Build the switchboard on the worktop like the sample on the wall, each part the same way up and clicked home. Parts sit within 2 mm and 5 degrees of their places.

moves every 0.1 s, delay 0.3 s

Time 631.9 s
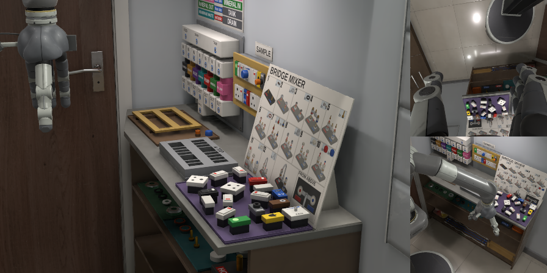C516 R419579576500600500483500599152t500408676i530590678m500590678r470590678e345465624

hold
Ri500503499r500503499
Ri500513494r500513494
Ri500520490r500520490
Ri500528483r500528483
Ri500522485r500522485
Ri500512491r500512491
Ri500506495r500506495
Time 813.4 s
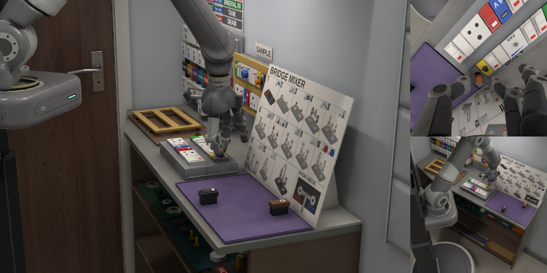C516 R510631672503600506542493590008t500484674i530595676m500515677r470595676e448486650

R500515501
R500516501
hold
R500516501
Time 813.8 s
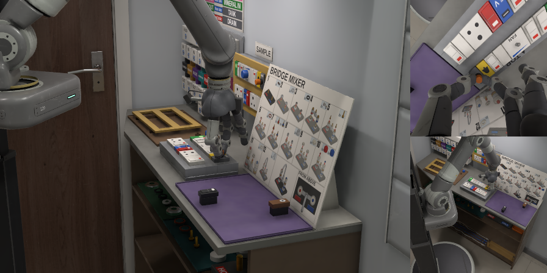C516 R509633672503600506543493590008t500484674i530595676m500515677r470595676e449487650

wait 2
R500511501t500516493m500473487
R500507501t500499500m500499500
R500504501t500499500m500501500
R500501501t500498500m500502500
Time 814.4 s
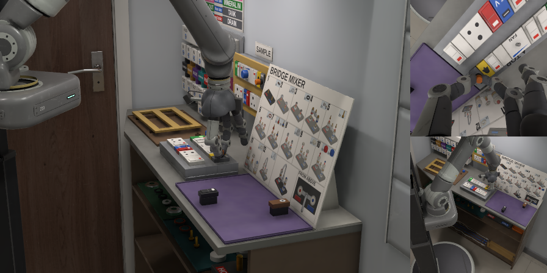C516 R509633672503600506543493590008t500484673i530595676m500515677r470595676e450487650

R500500501t500497500m500502500
R500499500t500494501i500509496m500505500r500508496
R500493500t500492502i500517491m500506501r500517491
R500487500t500493502i500523486r500520488
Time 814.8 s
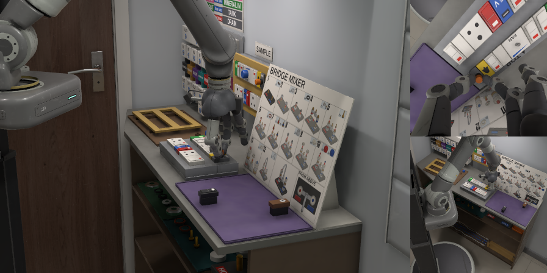C516 R510633672502600506543494590013t500481673i530595676m500518677r470595676e449487650

R500490500t500496502i500519487r500516489
R500496500r500514490
Ri500507494r500510492
Ri500504496
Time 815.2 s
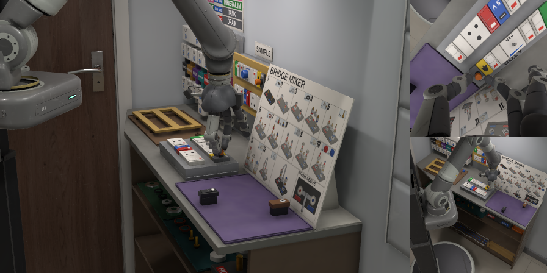C516 R510630673502600506543494590024t500475675i530610668m500523678r470609669e448485650

R498499501t500496500i500503497m500505500
R493492508t500494500i500503497m500507500
R486485517i500505496r500501499
R477488529
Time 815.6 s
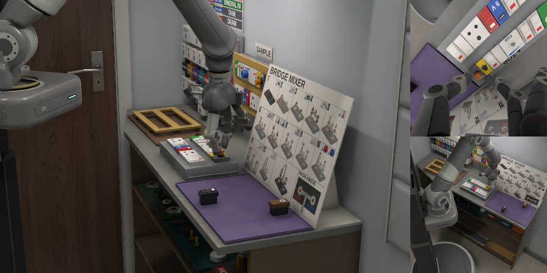C516 R509629673502600506543494590027t500473676i530622660m500524678r470623658e447484650

R471496539499500500500i500503497
R471500544
R473500546499500501500
R474500546499502501500
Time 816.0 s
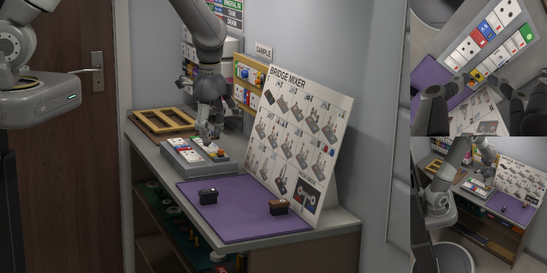C516 R504624680503600506543493590039t500468676i530624658m500530678r470624657e442480653

R474500546499506501500
R475500547500513500500
R476500547500519500500
R477500547500522501500
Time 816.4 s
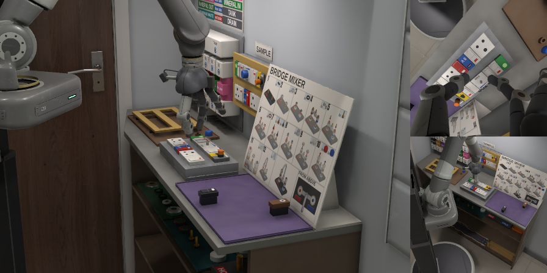C516 R490624702502600504546496589040t500468676i530625657m500531678r470625657e437478665

R478500548499523501500
R479500548499522501500
R480500549500522500500e482509534
R481500549500521500500e482510533
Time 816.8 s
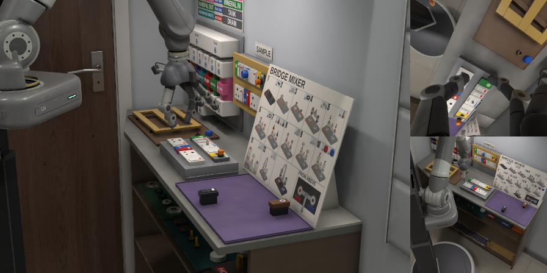C516 R479624723502600503569497572040t500468676i530625657m500531678r470625657e430479678

R482500550500518501500e485512531
R484500550500511501500e489514528
R485500550500505501500
R485500550
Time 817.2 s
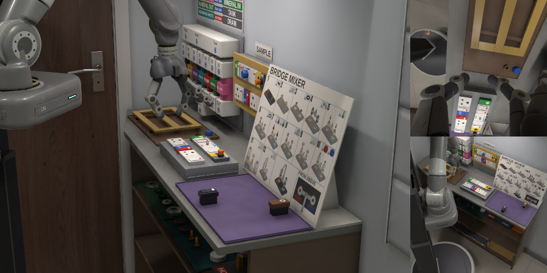C516 R470624744502600501589498546040t500467676i530625657m500531678r470625657e422483693

R487501550
R490502549
R492504545500500501500
R495508530
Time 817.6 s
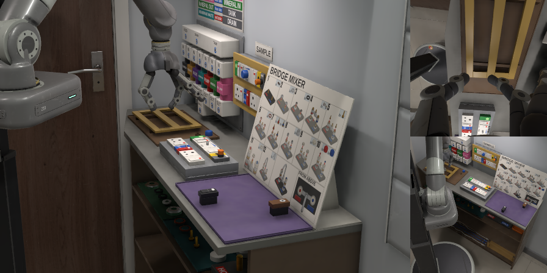C516 R463624767500600500592500538040t500467676i530625657m500531678r470625657e418490705

R499510514
R500507504
R500502500
hold
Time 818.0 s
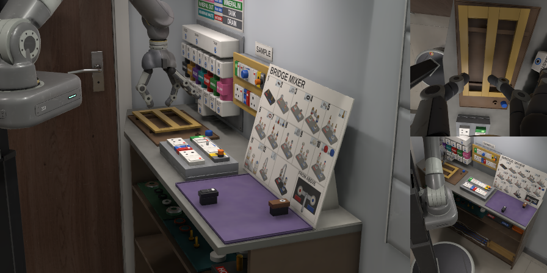C516 R460627782499600499592501538040t500467676i530625657m500531678r470625657e417500715

hold
Rt500499500m500501500
Rt500486503i500499501m500513503r500499501
Rt500457502i500497502m500538501r500497502
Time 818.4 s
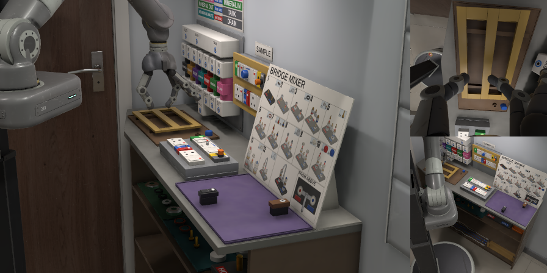C516 R460628783500600500592501539040t500467676i530625657m500531678r470625657e418502716

Rt500431491i500495503m500566493r500495503
Rt500428479m500562487r500495502
Ri500497501m500550481
Rt500472483m500529484
hold
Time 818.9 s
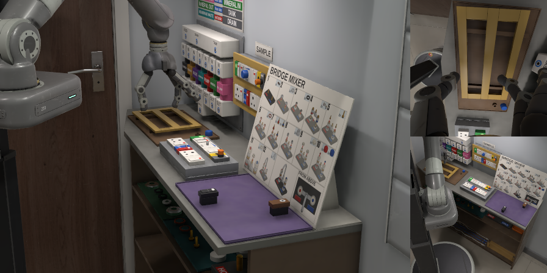C516 R460628783500600500592501539086t500445680i530623658m500554681r470622658e418502715

hold
hold
R506493508t500505505i500497502m500497502r500497502
R511491516t500511510i500488508m500488508r500488508
